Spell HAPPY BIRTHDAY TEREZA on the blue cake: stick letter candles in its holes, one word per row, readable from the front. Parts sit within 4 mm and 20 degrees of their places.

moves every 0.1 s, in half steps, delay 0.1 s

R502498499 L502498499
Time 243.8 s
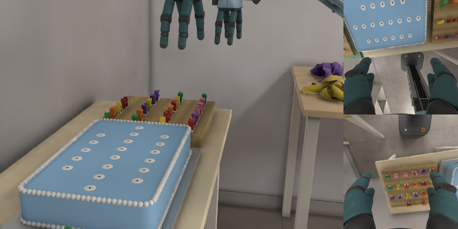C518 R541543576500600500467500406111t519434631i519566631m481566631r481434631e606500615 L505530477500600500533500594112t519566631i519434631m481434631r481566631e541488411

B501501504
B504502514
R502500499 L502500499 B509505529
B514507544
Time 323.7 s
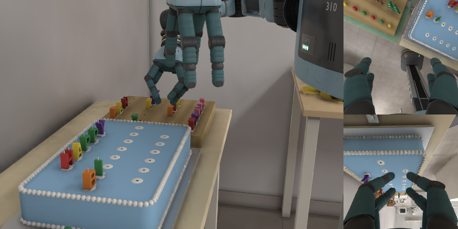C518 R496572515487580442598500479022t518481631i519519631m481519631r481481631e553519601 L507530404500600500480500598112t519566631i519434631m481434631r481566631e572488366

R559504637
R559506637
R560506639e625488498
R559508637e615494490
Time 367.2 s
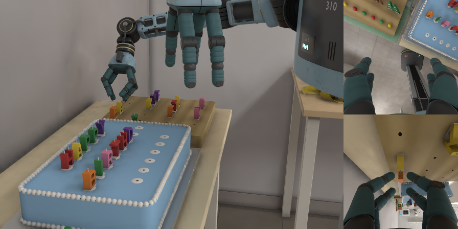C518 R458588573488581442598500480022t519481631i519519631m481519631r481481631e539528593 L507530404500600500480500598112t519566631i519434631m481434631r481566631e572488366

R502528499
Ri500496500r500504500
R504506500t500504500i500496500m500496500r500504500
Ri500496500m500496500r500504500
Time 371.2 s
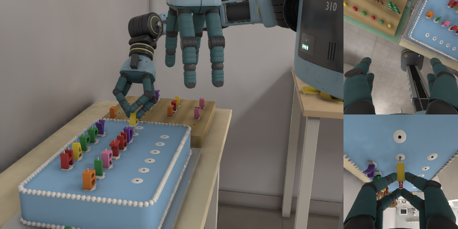C518 R476576495488581442598500480007t518489629i519512630m481505627r481496627e531528587 L507530404500600500480500598112t519566631i519434631m481434631r481566631e572488366

hold
R503502501
hold
hold
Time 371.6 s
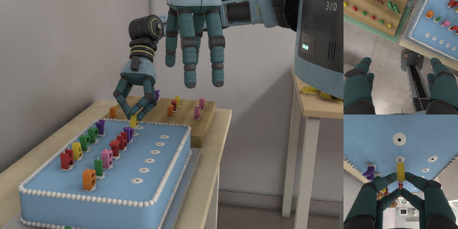C518 R476577495488581442598500480007t518489629i519512630m481505627r481496627e531528587 L507530404500600500480500598112t519566631i519434631m481434631r481566631e572488366

hold
R503514501
R503528501
R502534499
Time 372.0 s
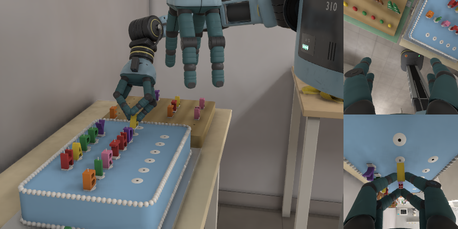C518 R476578495488581442598500480007t518489629i519512630m481505627r481496627e531529587 L507530404500600500480500598112t519566631i519434631m481434631r481566631e572488366

R500530500t501518491i500469481m500477485r500523485
R500516500t500506498i500489495m500492496r500508496
R503504501t500499500i500501500m500501500r500499500
R503500501t500497500i500503500m500503500r500497500
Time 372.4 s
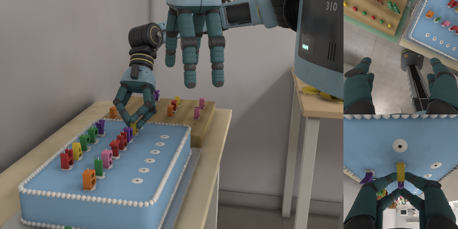C518 R476582495488581442598500480008t518488630i519513630m481506628r481495628e531530586 L507530404500600500480500598112t519566631i519434631m481434631r481566631e572488366

R503496501t500496500i500504500m500504500r500496500
R503474501
R503448505
R505434536i500502500m500505501r500494501
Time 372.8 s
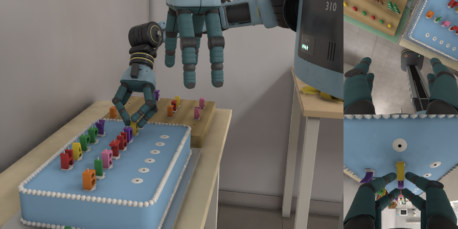C518 R476580495488581442598500480016t518484630i519517630m481510628r481491628e531530586 L506530404500600500480500598112t519566631i519434631m481434631r481566631e572488366

R506436573t500498501m500507502r500492502
R510456610m500507502r500492502
R510476634t500498501i500501500m500506502r500494502
R511494644i500501501
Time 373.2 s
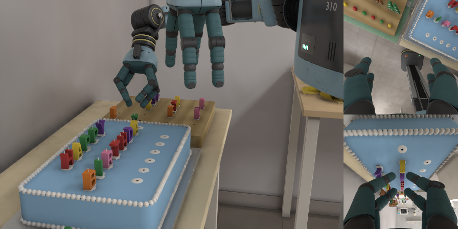C518 R477571507488581442598500479019t518482630i519518630m481516630r481484630e537525592 L507530404500600500480500598112t519566631i519434631m481434631r481566631e572488366

R511502647
R511506647
R512506649t500499500
R512506649m500501501
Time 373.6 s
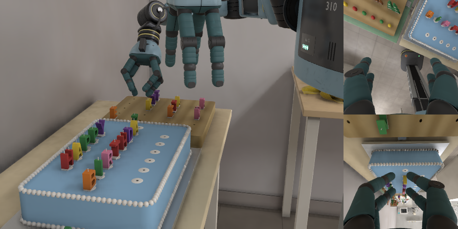C518 R479571531488581442598500479021t518482631i519519631m481518630r481482631e551520600 L507530404500600500480500598112t519566631i519434631m481434631r481566631e572488366

R512506649
R511506647
R511508647
R511510647
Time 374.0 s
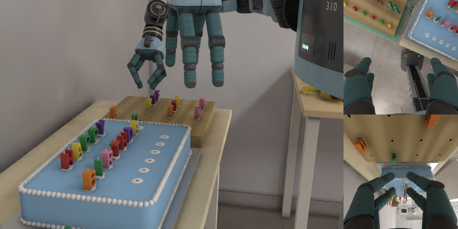C518 R481573555488580442598500480022t518481631i519519631m481519631r481482631e561516603 L507530404500600500480500598112t519566631i519434631m481434631r481566631e572488366

R511516644
R510526638
R511538628
R509546609
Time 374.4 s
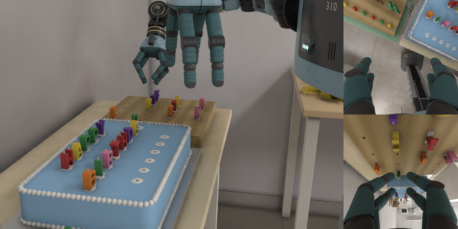C518 R482576579488580442598500480022t518481631i519519631m481519631r481482631e564514604 L507530404500600500480500598112t519566631i519434631m481434631r481566631e572488366

R509552585
R505548560
R505538539
R503524521
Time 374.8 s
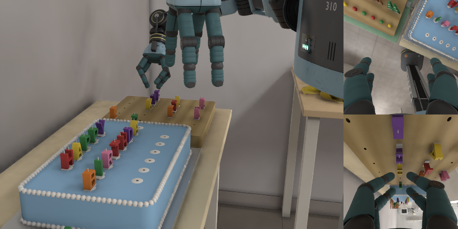C518 R483584593488580442598500480022t518481631i519519631m481519631r481482631e561517603 L507530405500600500480500598112t519566631i519434631m481434631r481566631e572488366

R503510510
hold
hold
hold
R501514497
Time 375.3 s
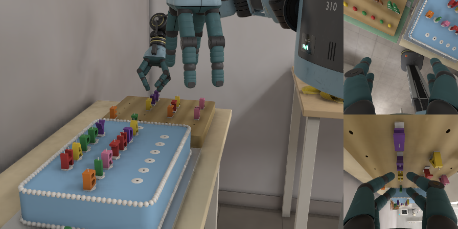C518 R484586595488581442598500480022t518481631i519519631m481519631r481482631e559518603 L507530404500600500480500598112t519566631i519434631m481434631r481566631e572488366

R499528498
R499538498
R500538500t500504501i500494500m500494500r500504501
R502528499
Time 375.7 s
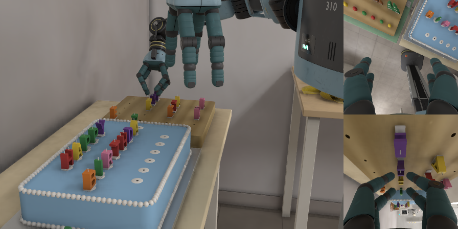C518 R483590595488581442598500480022t518481631i519519631m481519631r481482631e558519602 L507530404500600500480500598112t519566631i519434631m481434631r481566631e572488366

R503516498t500505500i500494500m500494500r500504500
Rt500506500i500495500m500495500r500506500
Rt500509496i500488495m500488495r500512495
Rt500517492i500475487m500476487r500524488
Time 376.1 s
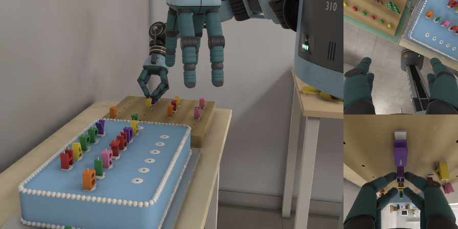C518 R483593595488581442598500480011t518486632i519514632m481512631r481487631e557520602 L507530404500600500480500598112t519566631i519434631m481434631r481566631e572488366

R502496499t501521488i500467479m500471481r500529481
R502476499t500518491i500471483m500479487r500521487
R502450499i500471483m500480488r500520488
R502416499t500518491i500470482m500479487r500521487
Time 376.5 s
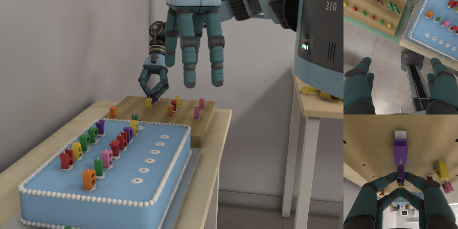C518 R483592595488581442598500480007t518488630i519512631m481505628r481495628e557520602 L506530405500600500480500598112t519566631i519434631m481434631r481566631e572488366

R503390493
R501376478
R500376458
R500398426
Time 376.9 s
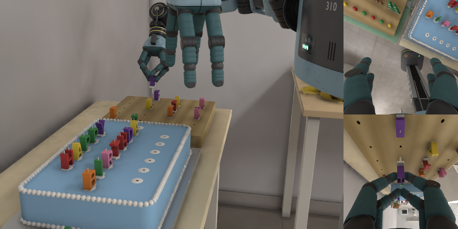C518 R483575593488581443598500479007t518488630i519512631m481505628r481495628e561516603 L507530404500600500480500598112t519566631i519434631m481434631r481566631e572488366

R500424398
R498456375
R498478364
R498492359
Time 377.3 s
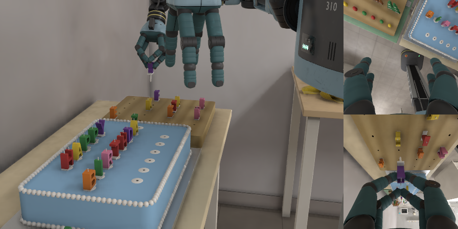C518 R482563578488581443598500479007t518488630i519512631m481505628r481495628e565512604 L507530404500600500480500598112t519566631i519434631m481434631r481566631e572488366

R498498357
R498498357
R498498357
R498498357
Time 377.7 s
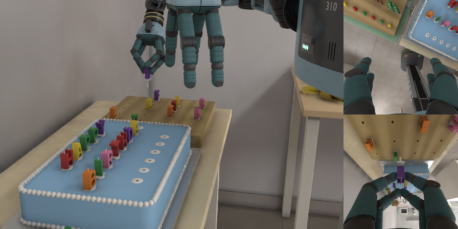C518 R481563555488581443598500479007t518488630i519512631m481505628r481495628e563513604 L507530404500600500480500598112t519566631i519434631m481434631r481566631e572488366

R498500357
R498500357
R497500358
R497502362i500469481e424536466
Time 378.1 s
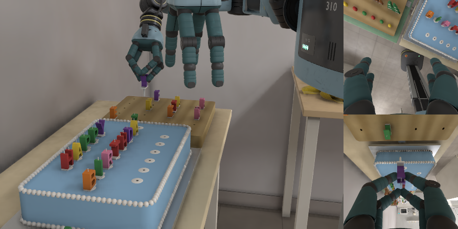C518 R480563532488581443598500480007t518488630i519512631m481505628r481495628e555518602 L507530404500600500480500598112t519566631i519434631m481434631r481566631e572488366

R498508371
R499520393
R501530416
R502536448
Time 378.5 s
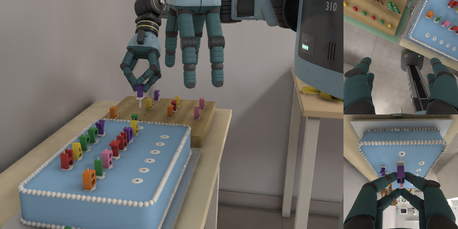C518 R479565512488581443598500480007t518488630i519512631m481505628r481495628e543524596 L507530404500600500480500598112t519566631i519434631m481434631r481566631e572488366

R502534473
R504524491
hold
R503504501
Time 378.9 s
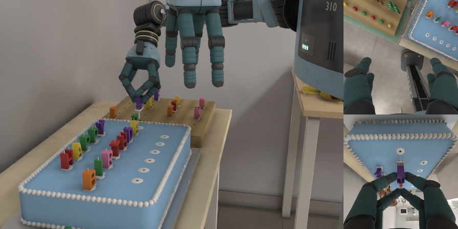C518 R479570507488581442598500480007t518488630i519512631m481505628r481495628e539527593 L507530404500600500480500598112t519566631i519434631m481434631r481566631e572488366

hold
hold
hold
R503514501
R503526501
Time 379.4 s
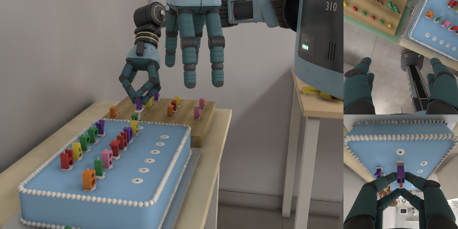C518 R479570507488581442598500480007t518488630i519512631m481505628r481495628e539527593 L507530404500600500480500598112t519566631i519434631m481434631r481566631e572488366

R501532497
R500526493
R501522495
R503516498
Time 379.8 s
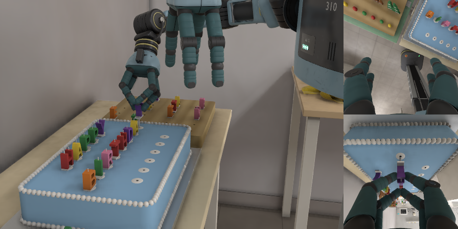C518 R479575507488581442598500480007t518488630i519512631m481505628r481495628e539528593 L507530404500600500480500598112t519566631i519434631m481434631r481566631e572488366

R504510502
hold
hold
hold
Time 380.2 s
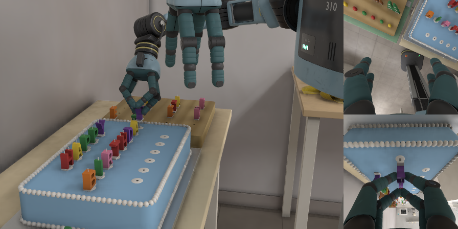C518 R479577507488581442598500480007t518488630i519512631m481505628r481495628e539528593 L507530404500600500480500598112t519566631i519434631m481434631r481566631e572488366

R502516499
R502530499t500517492i501469480
R502536499i501469481
R503530501t500513494i501476487m500484491r500516491
